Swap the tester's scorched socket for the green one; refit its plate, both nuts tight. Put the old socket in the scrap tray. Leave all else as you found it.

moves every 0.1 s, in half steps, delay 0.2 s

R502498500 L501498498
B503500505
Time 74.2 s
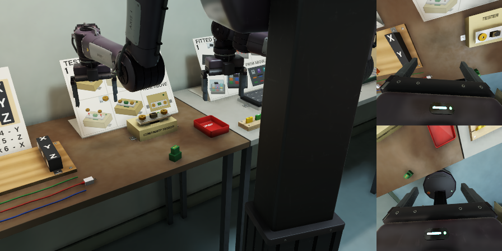C526 R526605502500600500597500526110e593564442 L423611509500600500597500526110e472559434

B512500517
R502500500 B524500532
B534500546
B540501556
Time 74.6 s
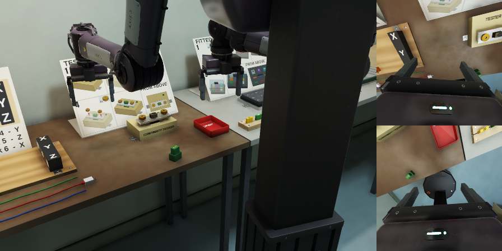C526 R521605505500600500595500530110e589564449 L417610506500600500595500530110e469559435

B543502560
B543502559
B539501554
B531500544
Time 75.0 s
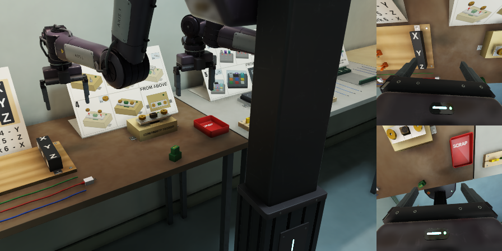C526 R497605519500600500588500547110e576564474 L395611502500600500588500547110e460559439

B521500530
B509500514
L508494498
hold
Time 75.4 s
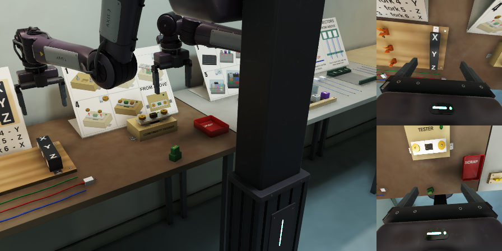C526 R484605523501600500583500555110e568564486 L384611496500600500583500555110e456560440

hold
hold
hold
hold
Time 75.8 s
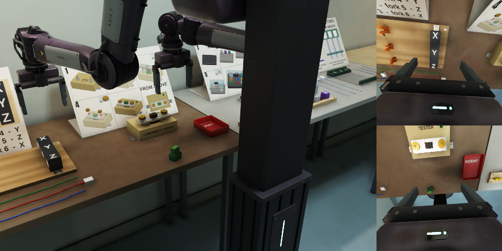C526 R486605522500600500584500555110e567564486 L385610495500600500584500555110e456559440

hold
hold
hold
hold
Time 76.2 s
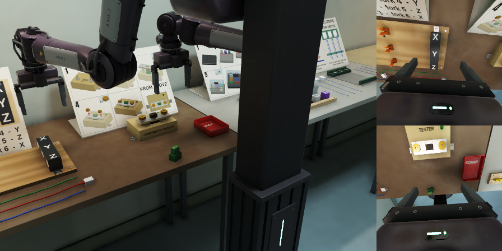C526 R485605522500600500584500555110e567564486 L385611496500600500584500555110e456559440

R501502504
R495508512502504500500
R489516523506508499500
R486526535510512499500e482498525
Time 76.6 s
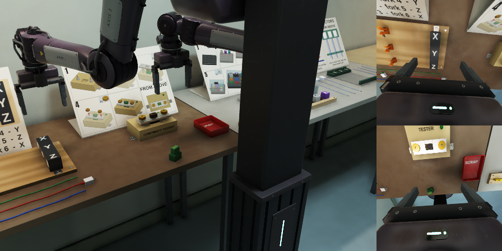C526 R484606523501600501584499554110e567564487 L385611496500600500584500555110e456559440

R480534544512516499500e474496529
R475542550511518501500e470494537
R474546552509522504500e468492543 L502498500
R476546552505524505500e467490548
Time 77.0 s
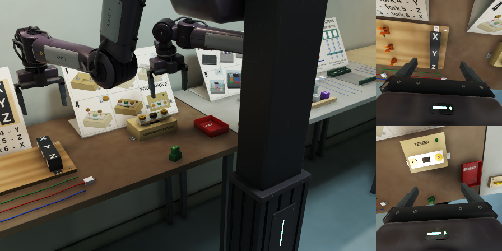C526 R480613532502600509590494544110e562563494 L385610496500600500584500555110e456559440

R481544546501524504500e467486548
R485542539497526505500e467484548
R491536531493526506500e469482547
R497530521491524504500e472482544
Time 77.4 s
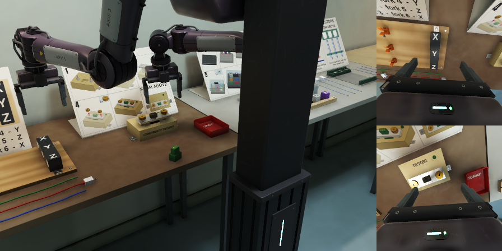C526 R474624543501600510596496526110e555560504 L385611496500600500584500555110e456559440

R500522515490522502500e474482537
R502516510490520502500e479482530
R503508505492514502500e483486523
R504504501494508501500e490490517
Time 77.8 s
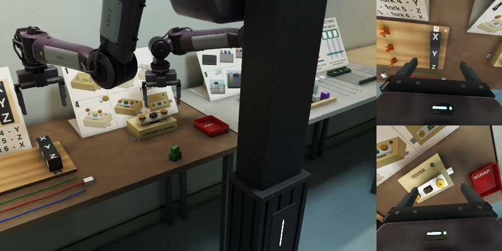C526 R474630547500600503600499510110e550556512 L385610496500600500584500555110e456559440

hold
R504498499
hold
hold
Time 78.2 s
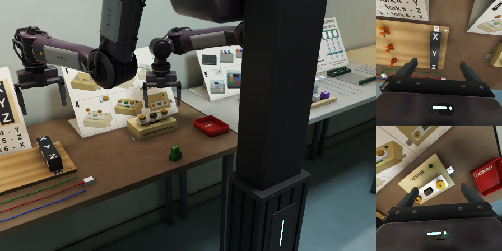C526 R474630547500600500600500506110e549556513 L385611496500600500584500555110e456559440

hold
hold
R504498499
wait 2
R504496499500500500460 L504498499500500500460
R504498499500500500460 L504498499500500500460
R502498500500500500460 L504498499500500500460
hold
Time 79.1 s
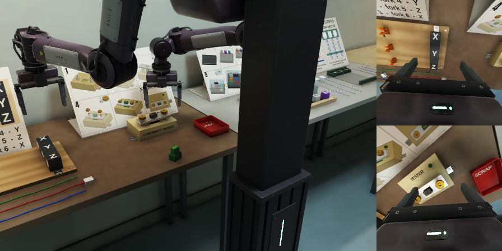C526 R474630547500600500600500506110e550556513 L385611496500600500584500555110e456559440

R502498500500500500460 L502498500500500500460
R504498499500500500460 L502498500500500500460
R504498499500500500460 L502496500500500502460
R504498499500500500473 L504496499500500502466
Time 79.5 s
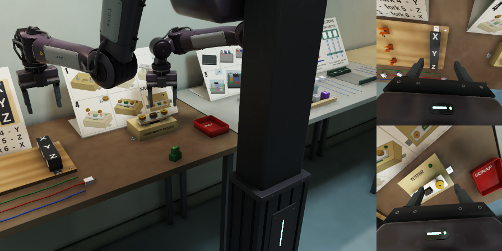C526 R474630547500600500600500506063e549556513 L385611496501600500584500555070e456559440

L504498499500500500500
hold
hold
hold
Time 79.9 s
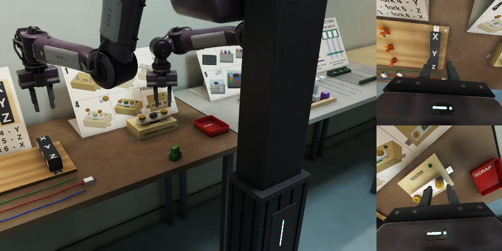C526 R474630547500600500600500506036e549556513 L385611496500600500584500555036e456559440

hold
hold
L505496497
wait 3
R504506499500518500500
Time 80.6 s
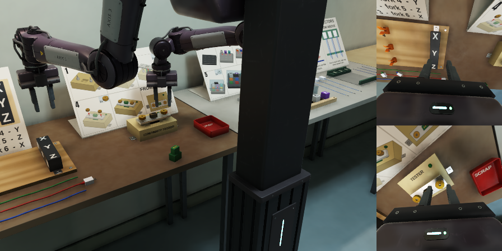C526 R474630547500600500600500506036e549556513 L385610495500600500584500555036e456559440

R504512499500538500500
R506518499500550500500
R506520500500556500500
R506526499500550502500
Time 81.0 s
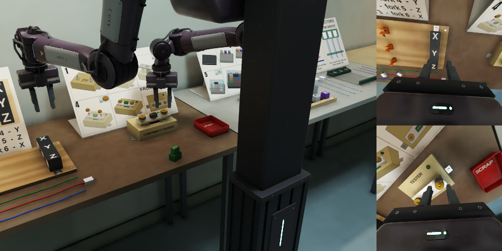C526 R474632547501600500599499487036e550557511 L385610495500600500584500555036e456559440

R502526500502538501500
R504518499502520500500
R502504500
hold
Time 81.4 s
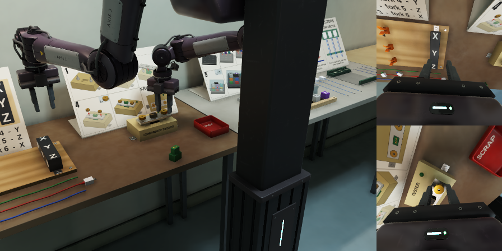C526 R475638547501600500589500455036e550557509 L385610495500600500584500555036e456559440

hold
R504498499500498500479
R504498499500496500500
R502498500500492500500
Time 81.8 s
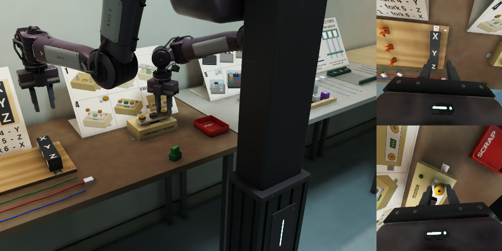C526 R475638547501600500589500455036e550557509 L385610495500600500584500555036e456559440

R502498500500480500500
R503498497500446500500
R503498497500410500500e492480543
R503498497500392500500 L504496499
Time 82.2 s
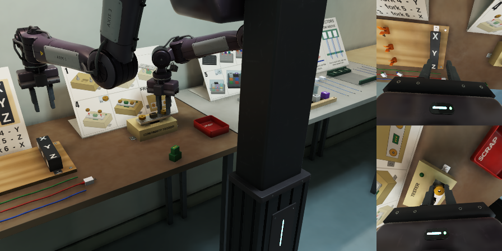C526 R475638547501600500597499475025e550557512 L385610495500600500584500555036e456559440

R503498497498390500500
R503498497498392500500
R503498497500392500500
R504498499500392500500
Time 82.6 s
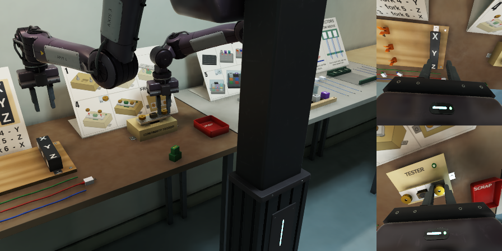C526 R475638547500600500584500554025e548551521 L385610496500600500584500555036e456559440

R504498499500392500500
R506498499500390500500
R506498499500390500500
R506498499500392500500
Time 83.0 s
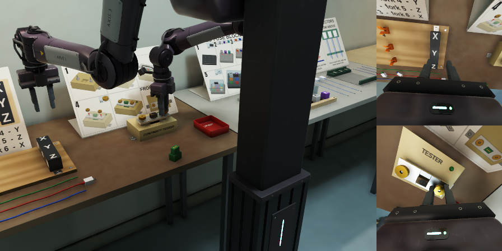C526 R474638547500600500516500599025e546546529 L385610495500600500584500555036e456559440

R506498499500392500500
R506498499500392500500
R506498499500390500500
R504500501500390500500
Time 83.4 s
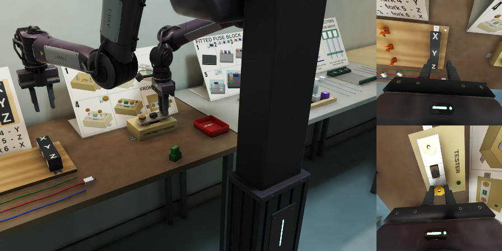C526 R474638547500600500438500578025e544541534 L385610495500600500584500555036e456559440

R504500501500392500500
R504500501500392500500
R504500501500392500500
R504500501500392500500
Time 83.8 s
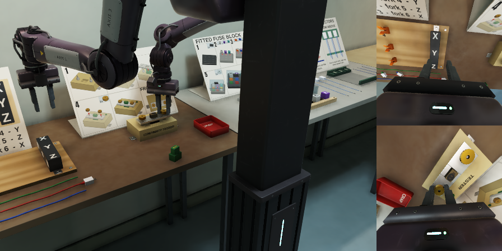C526 R475638547500600500400500506025e542535538 L385610495500600500584500555036e456559440

R504500501502392500500
R504500501502390500500
R502500500500390500500
R502500500500390500500e475468506
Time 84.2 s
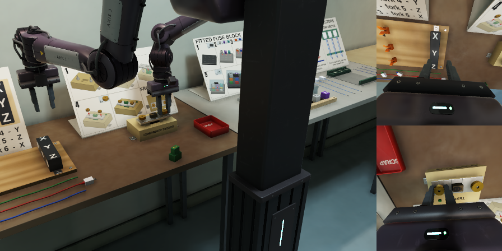C526 R475638547500600500428500431025e538530541 L385610495500600500584500555036e456559440

R502500500500392502500
R502500500500392502500
R502500500500398502500
R504500499500436500500
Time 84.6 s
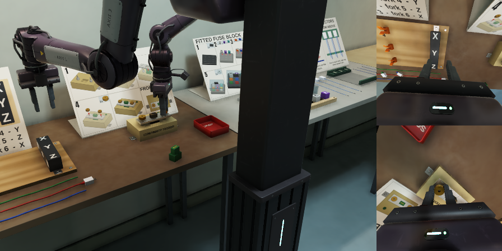C526 R475638547501600500503500400025e534523543 L385610495500600500584500555036e456560440

R504500499500478500500
hold
hold
R504498499500500500500
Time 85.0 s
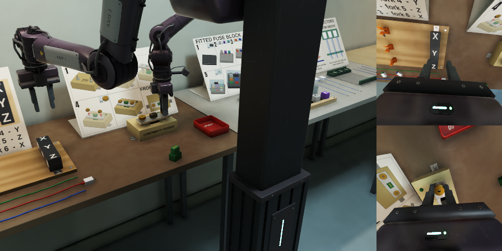C526 R475638547500600500531500405025e533521543 L385610495500600500584500555036e456560440

hold
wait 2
R504498499500504500510
R501500498500506500508
R501500498500510500500
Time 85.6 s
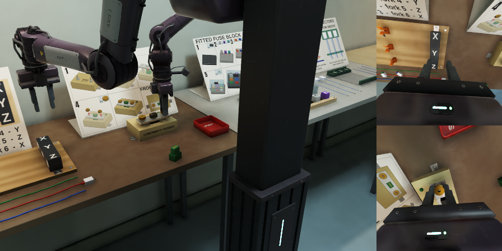C526 R475638547500600500531500405025e533521543 L385610495500600500584500555036e456560440

R501500498500520500500
R500498498500556502500
R501498498500592502500
R501498498500606500500
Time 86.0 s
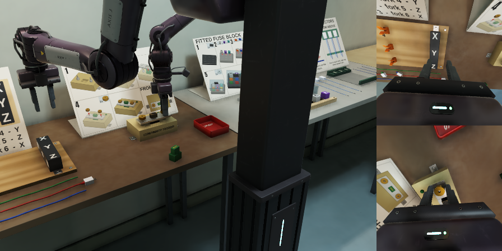C526 R475638547500600500509500400033e534523543 L385610496500600500584500555036e456560440

R501498498500608500500
R502498500500610500500
R504498499500610500500
R504498499500608500500
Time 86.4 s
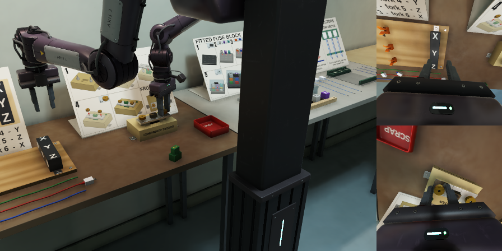C526 R475638547500600500433500425033e538529541 L385610495500600500584500555036e456560440

R502498500502608500500
R502500500502610500500
R503500497500610500500
R504498499500610500500
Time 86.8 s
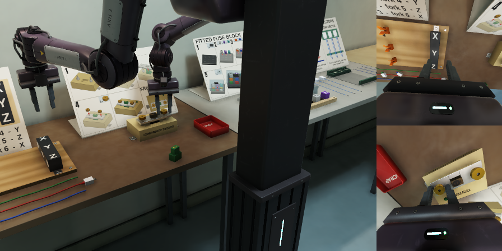C526 R475638547500600500400500499033e541534538 L385610495500600500584500555036e456560440

R502498500500608500500
R502498500500608500500
R504498499500608500500
R503498497502608500500
